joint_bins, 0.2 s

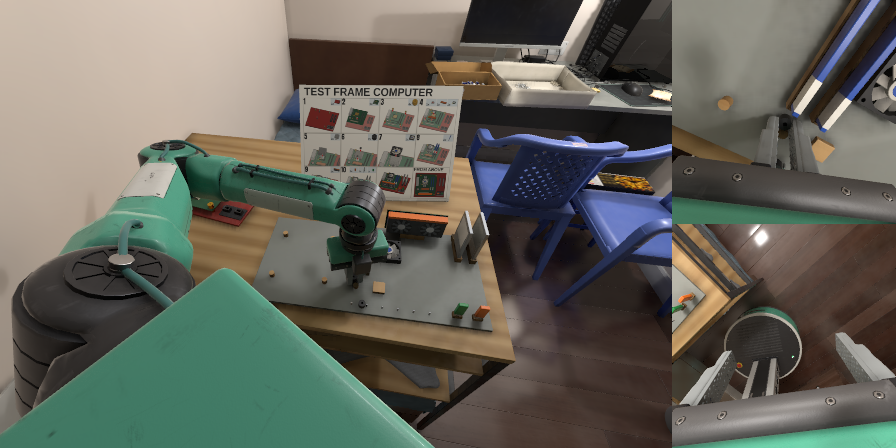R joints 113 56 -91 124 -69 98 -111, 442 -236 283, 0 0 -100, 0 -100 0, 110. L joints 58 59 -73 132 71 -92 122, 406 243 29, -1 0 -100, 79 -61 0, 13. Torso joints 603. Base. Head 40 47. Camera 115 51 573, 52 44 -73, 64 -77 0

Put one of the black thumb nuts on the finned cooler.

128 128 128 128 128 128 128 255 138 130 129 131 139 123 130 0 128 128 128 128 128 128
